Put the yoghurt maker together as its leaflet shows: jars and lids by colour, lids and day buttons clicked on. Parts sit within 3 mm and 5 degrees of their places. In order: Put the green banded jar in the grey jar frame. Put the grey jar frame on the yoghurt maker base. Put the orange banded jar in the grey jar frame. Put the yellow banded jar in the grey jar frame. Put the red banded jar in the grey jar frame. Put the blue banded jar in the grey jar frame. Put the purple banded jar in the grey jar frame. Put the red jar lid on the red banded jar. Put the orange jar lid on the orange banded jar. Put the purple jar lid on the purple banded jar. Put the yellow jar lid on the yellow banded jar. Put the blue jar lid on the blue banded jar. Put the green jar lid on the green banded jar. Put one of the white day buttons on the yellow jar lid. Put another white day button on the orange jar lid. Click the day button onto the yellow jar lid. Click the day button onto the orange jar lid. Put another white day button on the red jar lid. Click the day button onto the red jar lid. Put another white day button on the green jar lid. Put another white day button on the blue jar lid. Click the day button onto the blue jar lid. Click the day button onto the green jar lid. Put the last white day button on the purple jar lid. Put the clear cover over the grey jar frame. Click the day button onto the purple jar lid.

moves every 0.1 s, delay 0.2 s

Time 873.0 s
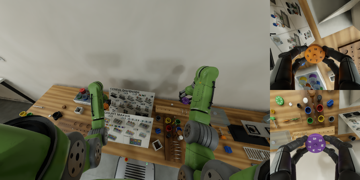C550 R595642342500600501404500529039t519474646i518529646m482529646r482474646e567604274 L434680350500600500445500417038t518526646i518473646m482471646r482528646e448644279

Ri502457480m502457479r502541479 Li505542479m505542480r505458479
Ri502457480m502457479r502541479 Li505542479m505542480r505458479
Ri502457480m502457479r502541479 Li505542479m505542481r505458480 B501504500
Ri502457480m502457479r502541479 Li505542479m505542481r505458480 B504512500
Ri502457480m502457479r502541479 Li505542479m505542481r505458480 B508522500
Ri502457480m502457479r502541479 Li505542479m505542481r505458480 B512532500
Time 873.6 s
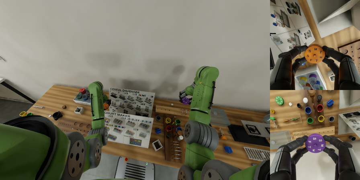C550 R594643343500600501404499529039t519474646i518529646m482529646r482474646e566604275 L434679351500600500445500417038t518526646i518473646m482471646r482528646e447644280

Ri502457480m502457479r502541479 Li505542479m505542481r505458480 B514541500
Ri502457480m502457479r502541479 Li505542479m505542481r505458480 B517548500
Ri502457480m502457479r502541479 Li505542479m505542481r505458480 B519554500
Ri502457480m502457479r502541479 Li505542479m505542481r505458480 B521559500
